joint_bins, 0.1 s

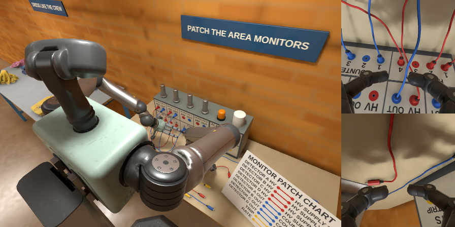R joints 70 10 -124 77 -68 -43 131, 539 -178 60, 42 -40 -82, 77 63 9, 26, tips 0 -23 129, 23 103 129, 0 21 130, -23 103 129. L joints 79 42 -123 110 -28 -49 50, 545 181 152, 58 -4 -82, -1 100 -5, 27, tips 0 23 129, 23 -100 131, 0 -21 130, -23 -102 130. Torso joints 926. Base. Camera -75 -415 1071, 55 48 -68, 59 -80 -9

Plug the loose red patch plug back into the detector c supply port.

127 127 127 126 130 128 126 54 128 128 128 128 128 128 128 128 128 128 128 128 128 128 128 128 128 128 128 55 128 128 128 128 128 128 128 128 128 128 128 128 128 128 128 128
